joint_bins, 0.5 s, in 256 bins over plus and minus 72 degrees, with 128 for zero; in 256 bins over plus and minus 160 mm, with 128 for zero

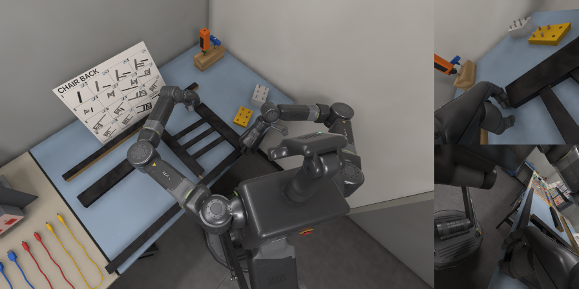R joints 83 37 -84 115 106 -67 -49, 328 -32 18, -2 0 -100, -53 85 0, 20, tips 15 29 125, 24 64 126, 6 64 125, -10 40 66, -21 39 59. L joints 86 40 -80 71 99 -56 -32, 627 182 20, 2 0 -100, -54 84 -1, 20, tips 15 -29 124, 23 -64 125, 6 -64 125, -10 -40 66, -22 -39 60. Torso joints 201. Base. Camera -9 282 930, 39 -17 -90, -26 -96 7

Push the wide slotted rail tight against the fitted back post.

127 132 128 135 126 129 131 49 128 128 128 128 128 128 127 128 128 128 128 128 128 128 128 128 125 130 118 131 125 120 51 128 128 128 129 128 128 128 128 128 128 128 128 128 128 128 128 128 128 128
